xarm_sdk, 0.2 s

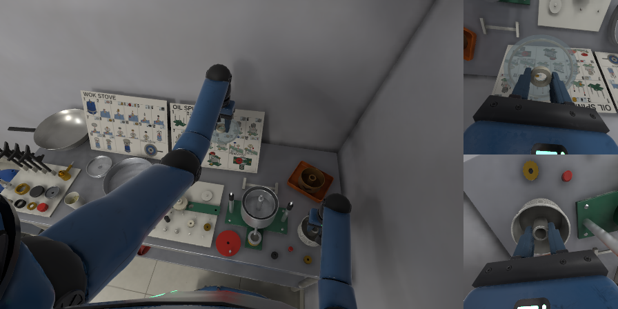R 434 -252 76, 1 0 -100, 10 99 0, 30. L 686 156 300, 0 0 -100, 10 100 0, 39. Base. Camera 103 13 951, 58 10 -81, 17 -98 0
right.set_servo_cartesian([433.6, -252.5, 76.0, 179.9, 0.3, 174.2])
right.set_gripper_position(275)
left.set_servo_cartesian([686.4, 155.8, 300.2, 180.0, -0.1, 174.3])
left.set_gripper_position(352)
base.move(0.0, 0.0, 0.0)

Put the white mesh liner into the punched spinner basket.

right.set_servo_cartesian([432.9, -252.7, 88.7, 179.9, 0.2, 174.2])
right.set_gripper_position(3)
left.set_servo_cartesian([686.3, 155.9, 300.7, 180.0, -0.1, 174.3])
left.set_gripper_position(3)
base.move(0.2, 0.0, 0.0)
